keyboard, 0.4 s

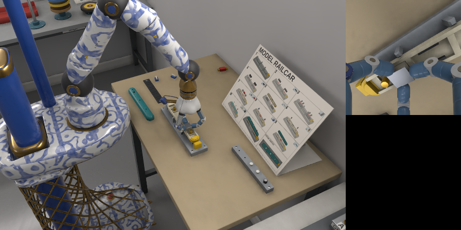R 26 895 920, -2 100 -5, 63 5 77, 24, tips 0 -22 134, 16 8 132, -18 11 134. Base. Camera 950, -2 67 74, 100 3 0

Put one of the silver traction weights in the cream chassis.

> f3 x15
